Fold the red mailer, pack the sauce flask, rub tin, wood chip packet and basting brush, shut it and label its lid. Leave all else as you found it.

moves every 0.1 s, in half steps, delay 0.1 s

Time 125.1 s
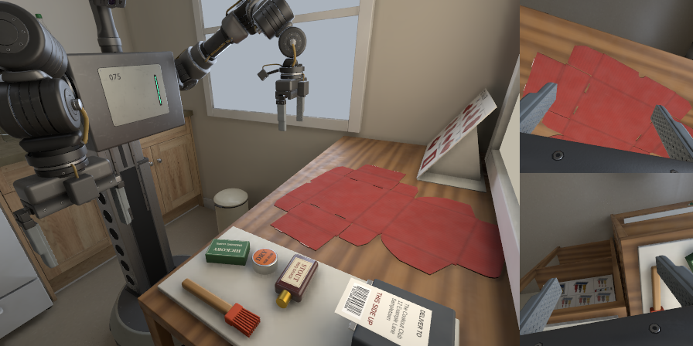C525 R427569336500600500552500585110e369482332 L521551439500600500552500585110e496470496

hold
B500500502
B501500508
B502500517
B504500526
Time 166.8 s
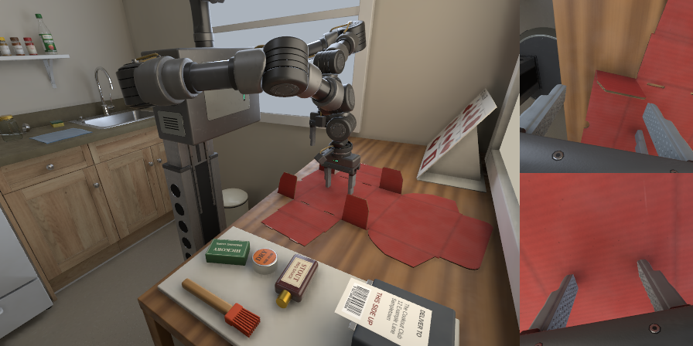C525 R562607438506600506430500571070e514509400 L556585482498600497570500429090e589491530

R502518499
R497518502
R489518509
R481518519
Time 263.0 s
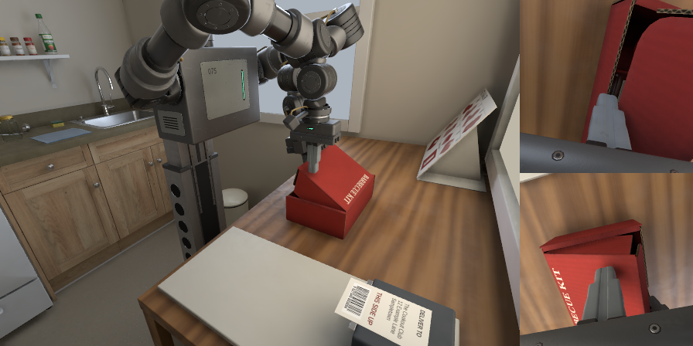C525 R531573401500600500419500559000e486479366 L536590433517598488579479443000e563486471

R487538506e508518497
R487540506e508520497
R490538504 L500502500
R492536503 L496492505e494486502
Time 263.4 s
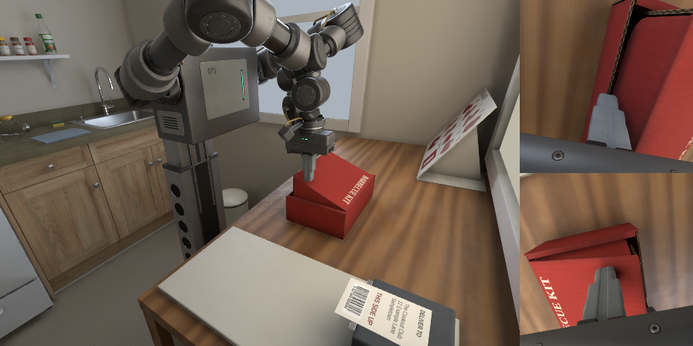C525 R528579402500600500419500559000e487481365 L536590433517598488579479443000e563487471

R494536502 L481482515504500507500
R492536503 L464474525509500513500
R494534502 L454468532515500519500
R496530500 L458466531516500521500
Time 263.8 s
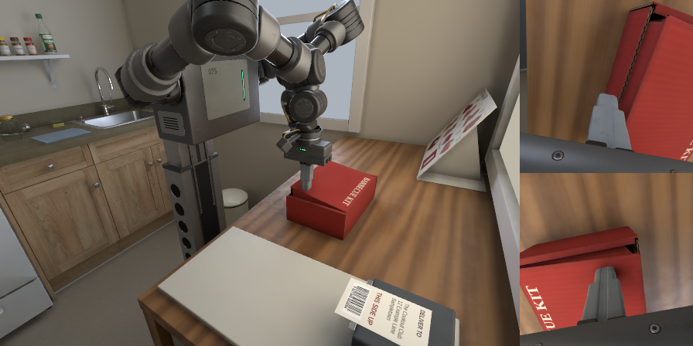C525 R527586403500600500419500559000e489487365 L530586437509599493581488442000e563483473

R497528499 L467464523514500517500
R497524499 L476466518509500513500
R499518498 L483474511
R499512498 L490482506502500503500
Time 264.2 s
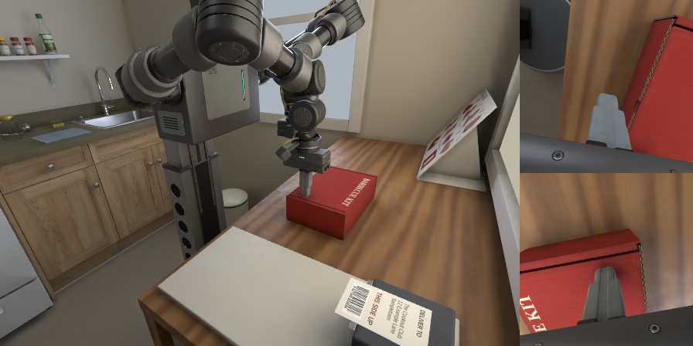C525 R527590403500600500419500559000e490490364 L525579441501600499581499442000e564480476

hold
hold
hold
hold
L500500500
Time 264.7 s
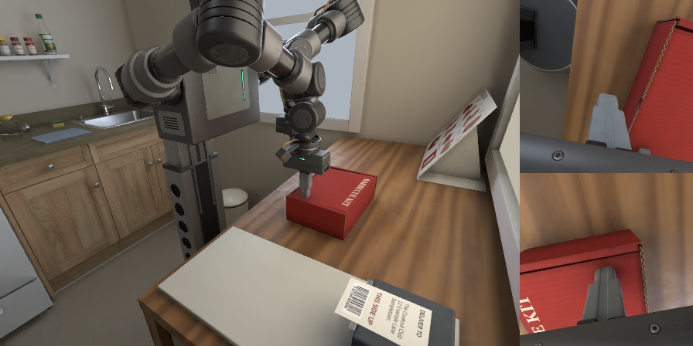C525 R527591403500600500419500559000e490491364 L524578441500600500581500442000e564478477

hold
L498500501
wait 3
R492468491496498490500 L524496489
R484434479493494478500 L549490480500502500500e511492521
